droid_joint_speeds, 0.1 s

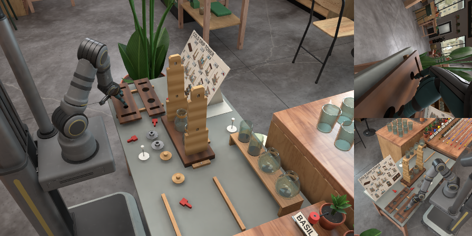R joints -23 31 33 131 18 -25 -74, 305 352 43, 47 0 -88, 0 100 0, 60, tips 13 -10 103, 13 89 104, 6 36 62. Torso joints 469. Base. Camera 169 -904 1011, 24 70 -67, 94 -34 -3

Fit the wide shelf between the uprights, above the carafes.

[0.01, 0.14, -0.03, -0.01, -0.09, -0.11, 0.01, 0.25, 0.000, 0.000, 0.000, 0.000, 0.000, 0.000, 0.000, 0.000, 0.000, 0.000, 0.000, 0.000, 0.00]
